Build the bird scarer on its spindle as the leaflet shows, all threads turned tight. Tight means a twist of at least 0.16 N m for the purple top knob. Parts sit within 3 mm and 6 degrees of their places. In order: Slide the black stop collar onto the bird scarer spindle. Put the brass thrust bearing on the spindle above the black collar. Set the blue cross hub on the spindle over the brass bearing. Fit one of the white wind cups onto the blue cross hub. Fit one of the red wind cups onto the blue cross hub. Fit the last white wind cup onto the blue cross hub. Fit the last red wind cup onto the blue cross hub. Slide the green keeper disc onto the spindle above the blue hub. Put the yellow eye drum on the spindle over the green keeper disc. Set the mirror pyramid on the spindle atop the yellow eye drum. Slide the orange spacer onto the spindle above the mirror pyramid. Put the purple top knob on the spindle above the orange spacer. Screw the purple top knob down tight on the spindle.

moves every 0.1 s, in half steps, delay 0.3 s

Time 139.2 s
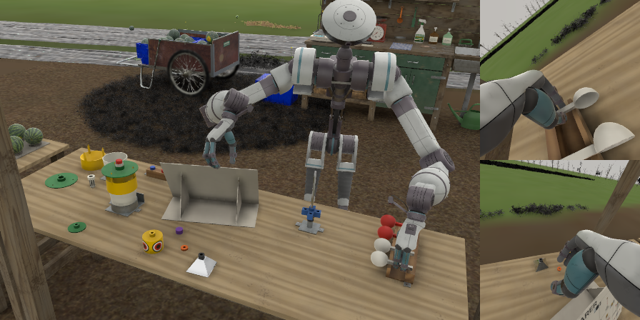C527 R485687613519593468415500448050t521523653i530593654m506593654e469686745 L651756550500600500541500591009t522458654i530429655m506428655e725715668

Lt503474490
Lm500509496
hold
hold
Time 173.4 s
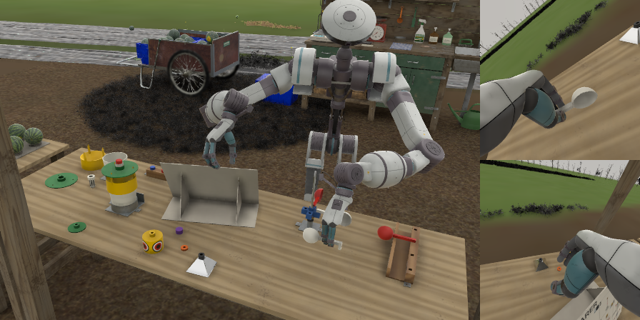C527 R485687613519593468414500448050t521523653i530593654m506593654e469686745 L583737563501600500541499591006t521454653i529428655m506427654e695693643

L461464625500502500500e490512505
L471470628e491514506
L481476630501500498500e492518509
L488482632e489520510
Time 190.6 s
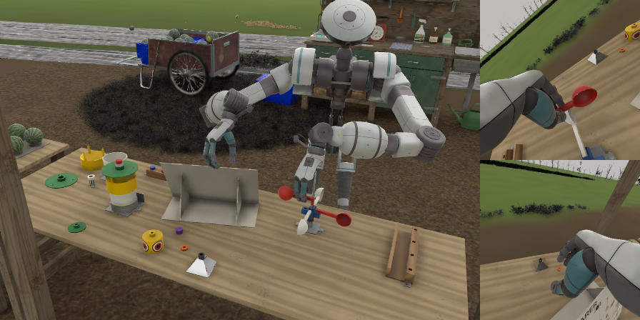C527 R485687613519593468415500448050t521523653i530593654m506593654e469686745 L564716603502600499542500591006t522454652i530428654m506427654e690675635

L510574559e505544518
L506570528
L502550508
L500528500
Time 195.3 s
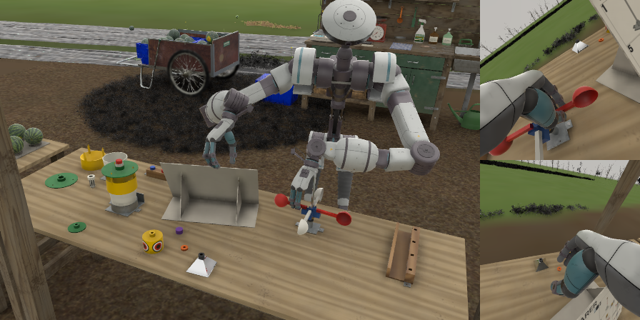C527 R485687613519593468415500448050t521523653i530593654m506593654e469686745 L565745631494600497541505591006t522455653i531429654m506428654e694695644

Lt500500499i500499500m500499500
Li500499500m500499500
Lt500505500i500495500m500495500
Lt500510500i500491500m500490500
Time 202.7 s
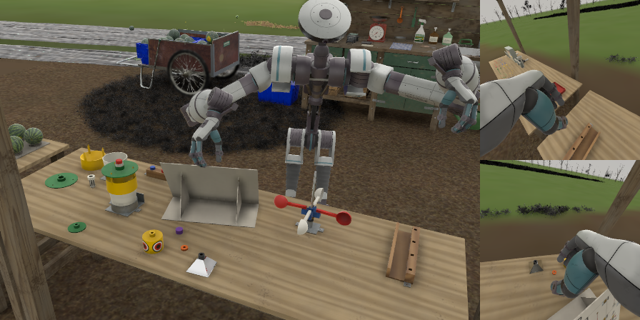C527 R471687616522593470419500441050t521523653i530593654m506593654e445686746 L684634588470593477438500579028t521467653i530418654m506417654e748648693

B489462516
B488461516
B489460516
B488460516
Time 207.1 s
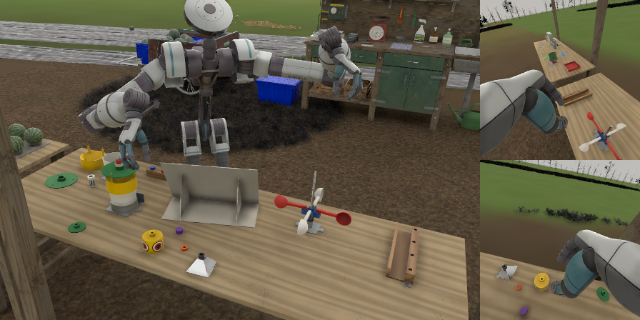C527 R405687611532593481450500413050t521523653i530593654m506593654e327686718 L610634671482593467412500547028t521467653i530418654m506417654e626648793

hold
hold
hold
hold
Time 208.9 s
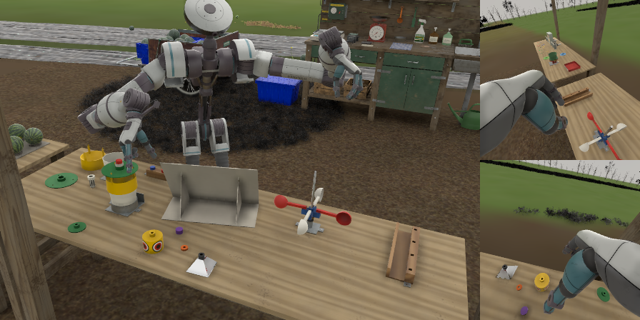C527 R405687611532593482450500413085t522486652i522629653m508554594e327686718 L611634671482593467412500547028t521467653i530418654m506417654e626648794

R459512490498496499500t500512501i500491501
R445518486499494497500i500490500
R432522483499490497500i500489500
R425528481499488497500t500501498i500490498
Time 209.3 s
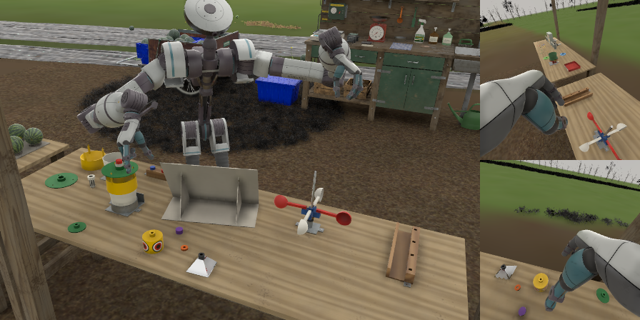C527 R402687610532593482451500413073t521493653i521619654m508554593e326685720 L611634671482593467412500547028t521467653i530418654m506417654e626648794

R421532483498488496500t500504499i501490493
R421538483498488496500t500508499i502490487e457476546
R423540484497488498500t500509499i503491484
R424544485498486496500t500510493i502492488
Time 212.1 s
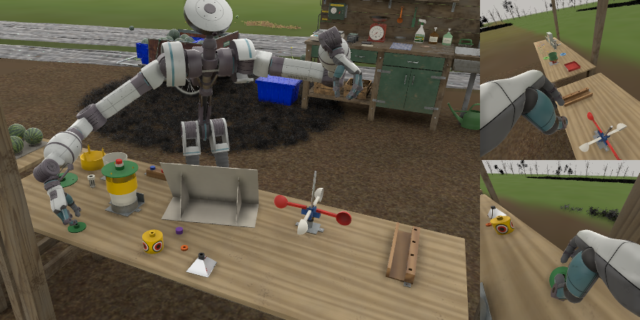C527 R328762619548588504509500400018t524531633i526585635m508554593e312698752 L611634671482593467412500547028t521467653i530418654m506417654e626648794

hold
R500500500
R498502503
R497504505
R496508507
R496510507
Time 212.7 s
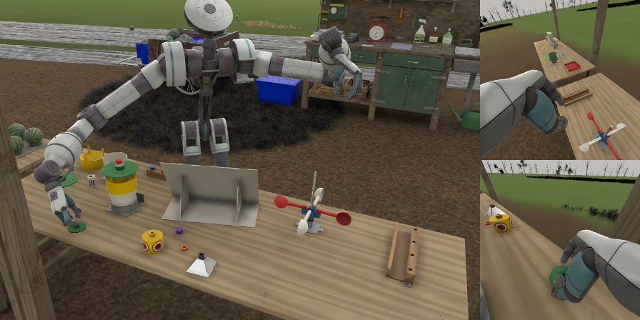C527 R328763619548588504509500400018t524531633i526585635m508554593e313698752 L611634671482593467412500547028t521467653i530418654m506417654e626648794

R496512507
R498510503
R501512503
R502512501
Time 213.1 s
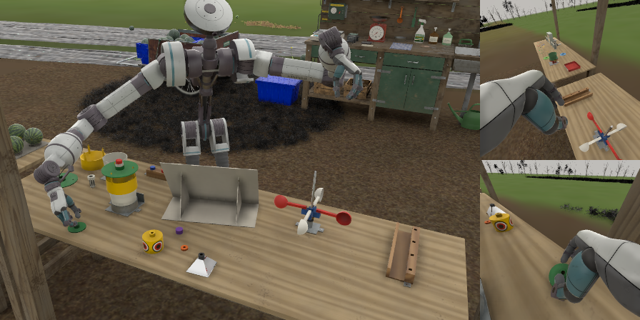C527 R327764620548588504509500400018t524531633i526585635m508554593e312698753 L611634671482593467412500547028t521467653i530418654m506417654e626648794

R500512500
R498510499
R500512500
R500512500
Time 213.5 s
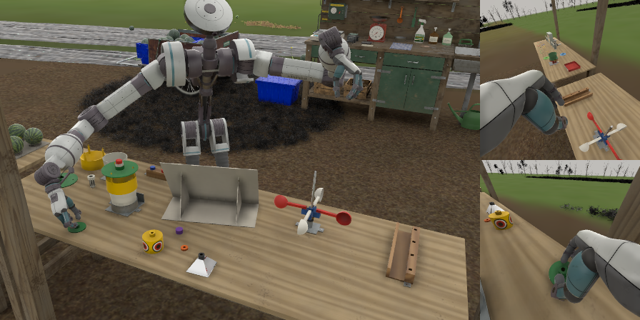C527 R327767621548588504509500400018t524531633i526585635m508554593e313700753 L611634671482593467412500547028t521467653i530418654m506417654e626648794

R500512500
R500508500
hold
R501500498
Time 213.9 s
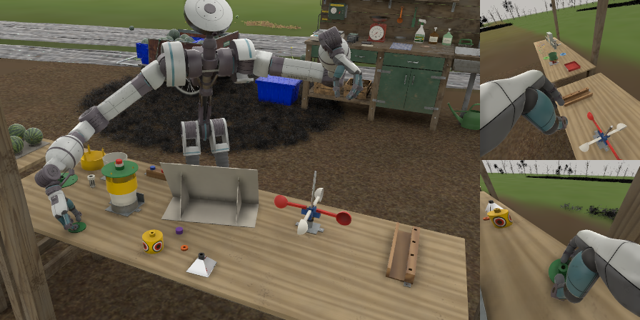C527 R327769620548588504509500400018t524531633i526585635m508554593e314701753 L611634671482593467412500547028t521467653i530418654m506417654e626648794

hold
hold
Rt500502500i500498500
R500500500t500505500i501495500
hold
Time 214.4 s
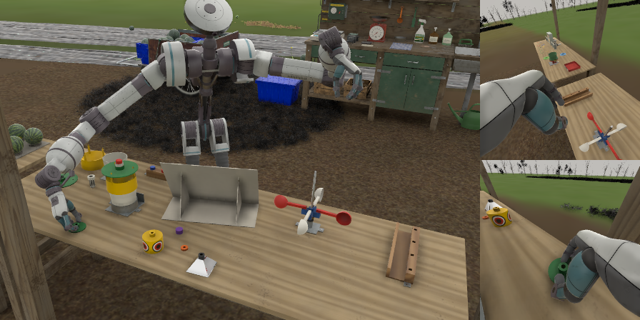C527 R327770620548588504509500400018t524531633i526585635m508554593e315701752 L611634671482593467412500547028t521467653i530418654m506417654e626648794

Ri501495500
Ri500495500
Rt500501500i500495500
Rt500498500i500499500
Rt500500499i500499498m500500499
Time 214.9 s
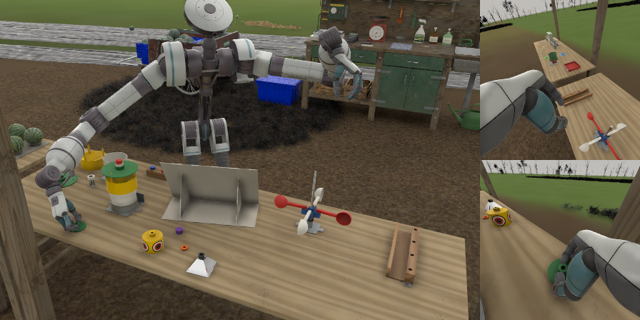C527 R327770620548588504509500400011t525536633i527580636m508554593e315701752 L611634671482593467412500547028t521467653i530418654m506417654e626648794

R500502500t500503499i500497498m500500496
Rt500504498
Rt500505499i501495499m500500496
Rm500500496
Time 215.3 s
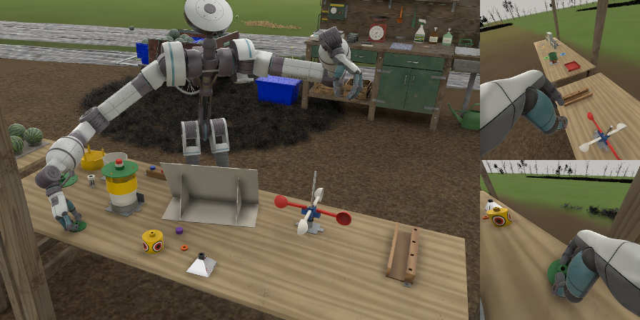C527 R327770620548588504509500400010t524535633i527577635m508554592e315701752 L611634671482593467412500547028t521467653i530418654m506417654e626648794

Rt500505499i501495499m500500496
Ri501495498m500500496
Rt501506498i501494498m500500496
Rm500500496
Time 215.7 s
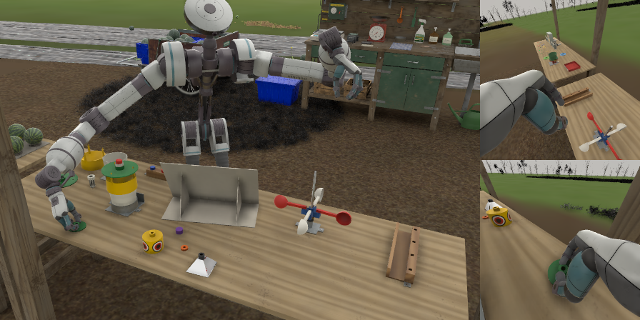C527 R327770620548588504509500400008t524537633i527575635m508554587e315702752 L611634671482593467412500547028t521467653i530418654m506417654e626648794

R500498500t501506498m500500496
R500488500e489488502
R500474500m500501498
R502458501
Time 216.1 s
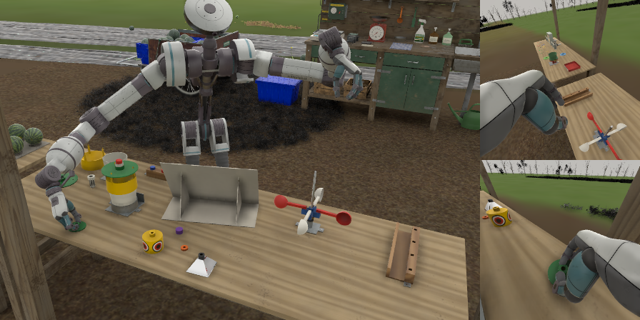C527 R327770620548588504509500400007t524537633i527575635m508554582e315702752 L611634671482593467412500547028t521467653i530418654m506417654e626648794

R509442501500502500500m500501499
R527424503
R546408503501504498500
R564398503501506498500t501507498i501493497
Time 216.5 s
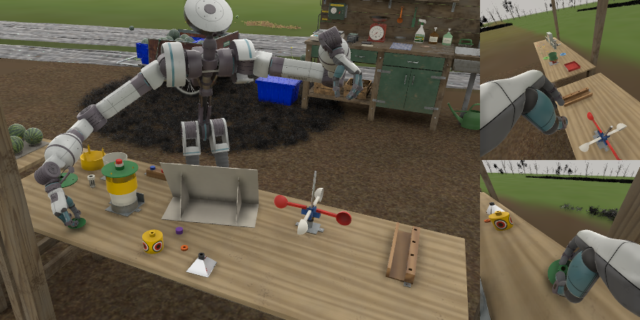C527 R327764620548588504509500400007t524537633i527575635m508555579e312698753 L611634671482593467412500547028t521467653i530418654m506417654e626648793

R578394504500506500500e460426515
R587396505500506500500
R589398505501506498500
R592402504501506498500
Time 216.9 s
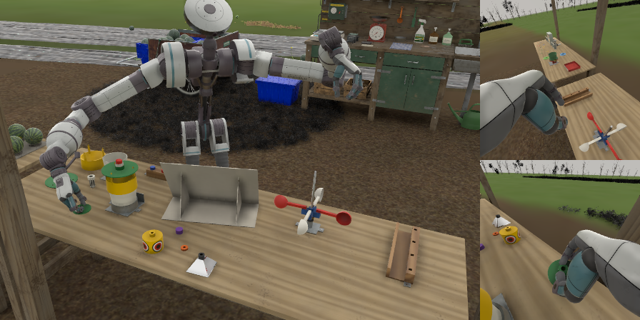C527 R338745621548588502505500400007t524537633i527575635m508556579e305688757 L611634671482593467412500547028t521467653i530418654m506417654e626648793

R594406505500506500500
R598408505500506500500
R601410505501508498500
R602414503501508498500e509492470
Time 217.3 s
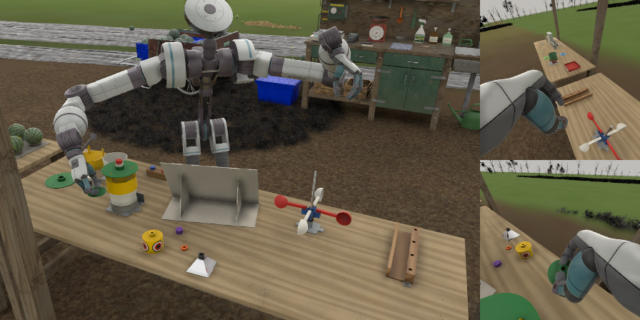C527 R357725621548588500501500400007t524538633i527575635m508556579e299673757 L611634671482593467412500547028t521467653i530418654m506417654e626648793

R604420504501506498500e527546465
R607424504499506497500e544588457
R608426502498506499500e550578444
R609430503500506500500e552554433
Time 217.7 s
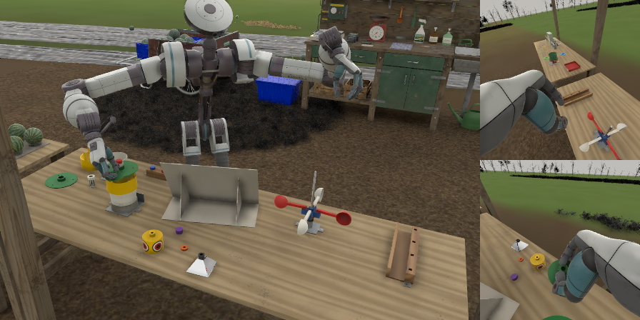C527 R378707622548588498495500400007t524538633i527575635m508556579e298664752 L611634671482593467412500547028t521467653i530418654m506417654e626648793

R612428502500506500500
R617438506500508500500
R623442507500508500500
R626446507500506500500
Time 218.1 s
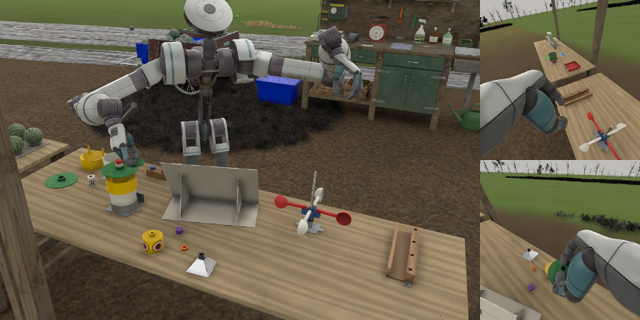C527 R399692623548588495490500400007t524538633i527575635m508556579e307678742 L611634671482593467412500547028t521467653i530418654m506417654e626648793

R629452506500506500500
R631460507499508502500
R632464508499508502500
R635470507500508500500e604500414
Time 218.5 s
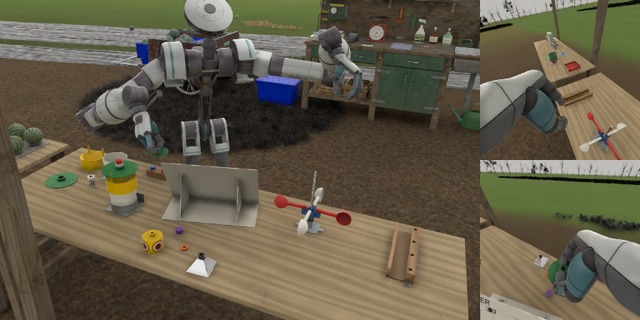C527 R424680624548587493485500401007t524538633i527575635m508556579e323686724 L611634671482593467412500547028t521467653i530418654m506417654e626648794

R635478507500508500500e607494421
R633486506500508500500e613498430
R635492507500506500500e624506439
R635500507500508500500e626506447
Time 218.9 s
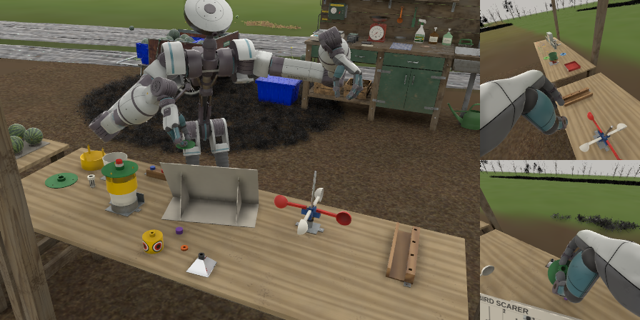C527 R452674625547588490479500402007t524538633i527575635m508556579e344690705 L611634671482593467412500547028t521467653i530418654m506417654e626648793

R637506508500508500500e625504456
R635512507499508502500e624502465
R635516507497508501500e623502471
R633522506498508499500e620502479
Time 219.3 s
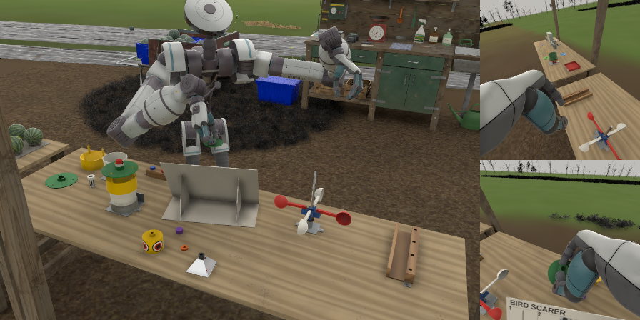C527 R479673626547588487473500404007t524538633i527575635m508556579e369690692 L611634671482593467412500547028t521467653i530418654m506417654e626648793

R632526508500506500500e619502488
R631528507500506500500e617500494
R631534507498506499500e616500500
R631540507498508499500e602484496
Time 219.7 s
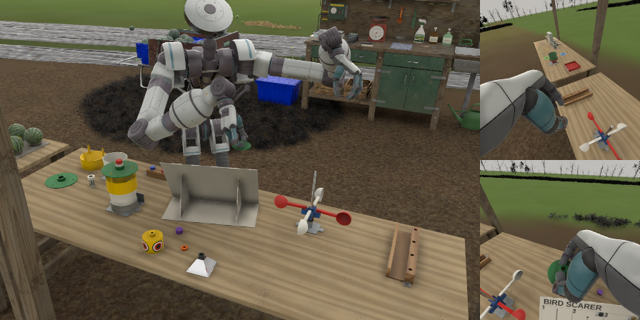C527 R507677627545588485468500405007t524538633i527575635m508556579e394690686 L611634671482593467412500547028t521467653i530418654m506417654e626648793

R631540507498508499500e595468496
R626542507498506499500e599474504
R623546507498506499500e605490517
R612546507e599498523
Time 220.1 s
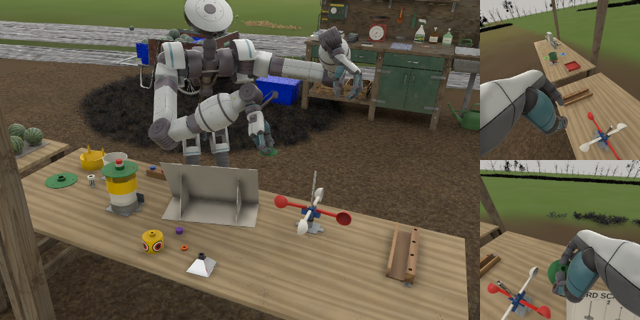C527 R534684628544588483463500407007t524538633i527575635m508556579e418689685 L611634671482593467412500547028t521467653i530418654m506417654e626648793

R598538503498504499500e586494521
R568528501
R542518501
R519508500499502497500
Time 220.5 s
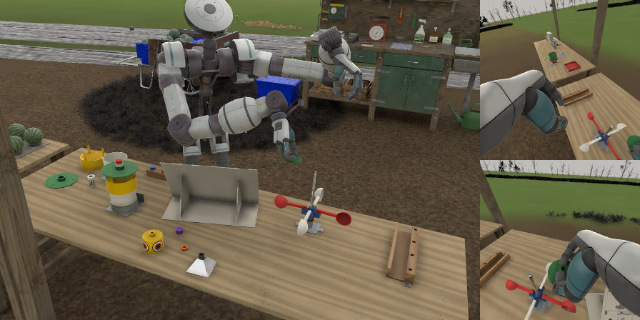C527 R559692629543588481460500408007t524538633i527575635m508556579e439685687 L611634671482593467412500547028t521467653i530418654m506417654e626648793

hold
hold
hold
hold
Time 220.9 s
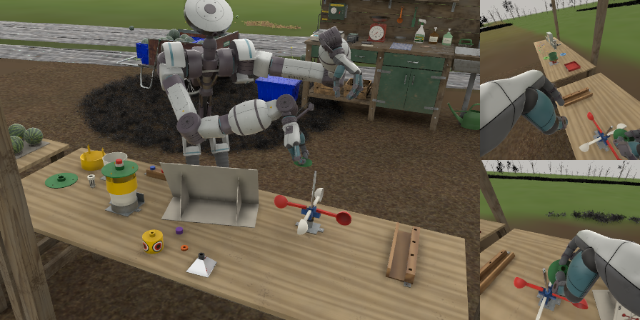C527 R567696629544588480459500409007t524538633i527575635m508556579e448684690 L611634671482593467412500547028t521467653i530418654m506417654e626648793

R509502494e504488498
R517506487e510476495
R531508482e519462493
R540514478e526456493
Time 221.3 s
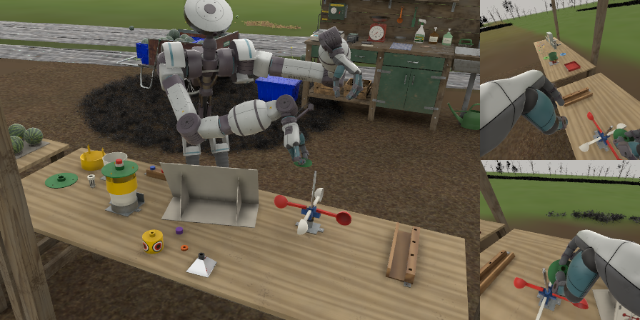C527 R567696629544588480459500409007t524538633i527575635m508556579e448685690 L611634671482593467412500547028t521467653i530418654m506417654e626648793

R545510474498500499500e532450494
R542512475e531454496
R531514482e520466498
R517518492e510480499
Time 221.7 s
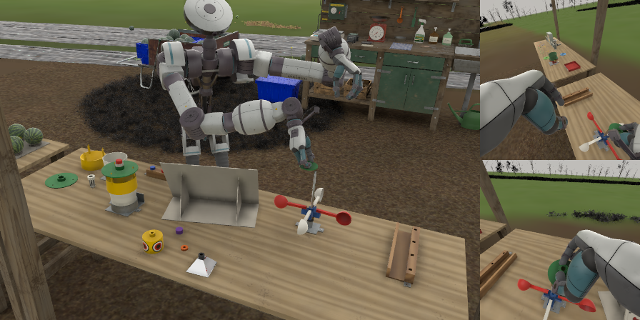C527 R574698625544588480459500409007t524538633i527575635m508556579e452678689 L611634671482593467412500547028t521467653i530418654m506417654e626648794

R505520496e499490497
R500524500e495494497
R498524499e493496496
R501516498e493492496
